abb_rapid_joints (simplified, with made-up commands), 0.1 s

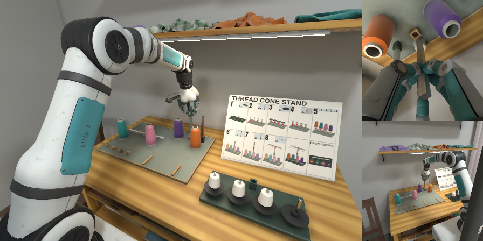R joints -2 27 79 -1 57 3, 727 24 170, 28 -1 -96, 96 0 28, 10, tips 0 -12 147, 12 -3 146, 8 11 146, -8 11 147, -11 -3 147. Torso joints 524. Base. Camera 11 -301 490, 80 43 -42, 46 -89 -3
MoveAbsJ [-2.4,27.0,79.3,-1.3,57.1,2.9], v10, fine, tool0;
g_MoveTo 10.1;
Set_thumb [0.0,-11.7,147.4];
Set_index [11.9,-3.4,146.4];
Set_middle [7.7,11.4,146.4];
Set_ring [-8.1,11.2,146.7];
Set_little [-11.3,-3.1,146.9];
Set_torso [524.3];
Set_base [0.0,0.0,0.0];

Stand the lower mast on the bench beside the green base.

MoveAbsJ [-2.0,19.5,90.5,0.4,52.7,1.4], v500, fine, tool0;
g_MoveTo 0.0;
Set_thumb [0.0,-1.4,142.0];
Set_index [0.3,-0.5,139.7];
Set_middle [0.3,0.9,139.0];
Set_ring [-1.1,0.5,140.0];
Set_little [1.8,0.5,139.4];
Set_base [-0.1,-0.1,0.0];
